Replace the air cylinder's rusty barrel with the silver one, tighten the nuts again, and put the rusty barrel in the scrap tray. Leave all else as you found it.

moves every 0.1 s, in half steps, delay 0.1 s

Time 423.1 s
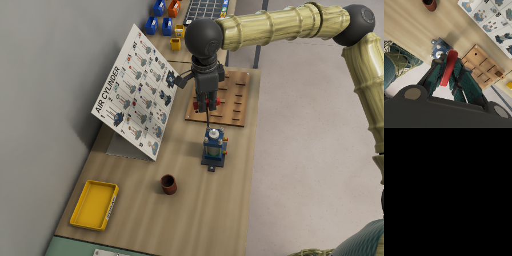C555 R500663384500600500482500598017e607637431

hold
hold
R500500500501532498500
R500500500501566498500e507488495
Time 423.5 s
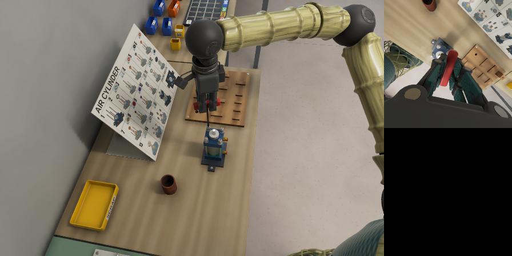C555 R500663385500600500490500600017e607636430

R503500500500588500500
R502500501498600499500
R502500501500606497500e513472488
R503500500500608497500
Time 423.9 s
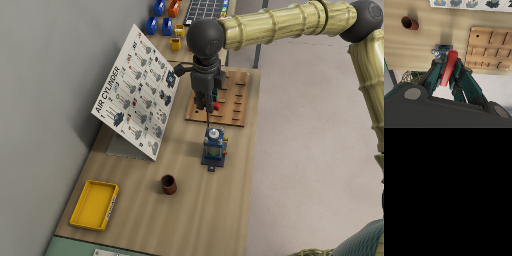C555 R500663385499600500558501582017e610632428

R503500500500608497500e512470486
R504500498500608497500
R504500498500608497500e510468482
R503500497500608497500
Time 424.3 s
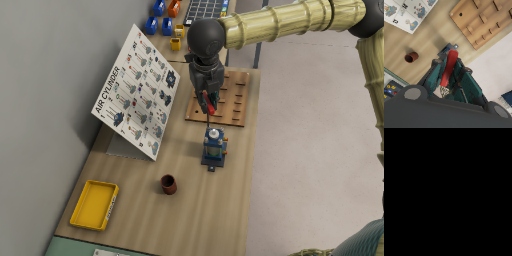C555 R500663385499600500599501514017e613625425

R503500497500608497500e510468479
R501500496498608499500
R501500496498608499500e510464477
R501500496498608499500
